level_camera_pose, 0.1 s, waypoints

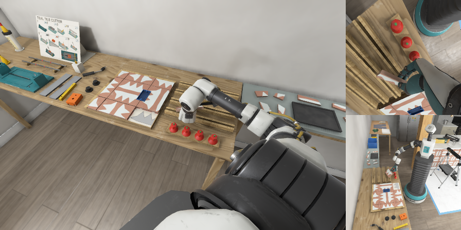R 83 600 534, 1 50 87, -1 87 -50, 5, tips 14 35 125, 25 53 126, 6 56 125, -10 43 56, -22 41 51. Base. Head -40 50. Camera 706, 0 77 64, 100 0 0
R521650383501550587499587450005t500500500i500500500m500500500r500500500l500500500 B500500500 E500500

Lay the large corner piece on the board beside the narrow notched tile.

R521650383501549587500587451000t504520493i497489496m499492496 B516519489 E503498
